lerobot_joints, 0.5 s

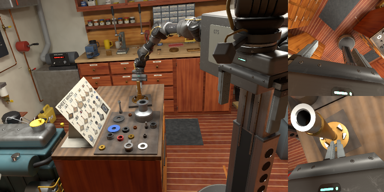R joints 54 85 -118 61 -10 47 -142, 281 -712 82, 27 38 -88, 81 -59 0, 9. L joints -23 143 28 100 -73 45 131, 466 428 543, 0 0 -100, 0 -100 0, 110. Torso joints 933. Base. Camera 772 694 771, -31 -84 -44, -92 39 -9
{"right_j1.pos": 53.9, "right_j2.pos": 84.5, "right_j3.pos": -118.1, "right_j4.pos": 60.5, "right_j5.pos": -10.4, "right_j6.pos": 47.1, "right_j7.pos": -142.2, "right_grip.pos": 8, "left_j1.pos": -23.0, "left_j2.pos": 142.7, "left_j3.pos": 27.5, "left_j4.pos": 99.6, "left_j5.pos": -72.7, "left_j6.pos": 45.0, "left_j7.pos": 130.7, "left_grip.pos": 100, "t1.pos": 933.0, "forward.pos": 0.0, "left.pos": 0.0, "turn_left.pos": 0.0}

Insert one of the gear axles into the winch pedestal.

{"right_j1.pos": 50.0, "right_j2.pos": 82.7, "right_j3.pos": -117.5, "right_j4.pos": 58.7, "right_j5.pos": -5.5, "right_j6.pos": 47.4, "right_j7.pos": -139.2, "right_grip.pos": 0, "left_j1.pos": -23.0, "left_j2.pos": 142.7, "left_j3.pos": 27.5, "left_j4.pos": 99.6, "left_j5.pos": -72.7, "left_j6.pos": 45.0, "left_j7.pos": 130.7, "left_grip.pos": 100, "t1.pos": 933.0, "forward.pos": 0.0, "left.pos": 0.0, "turn_left.pos": 0.0}
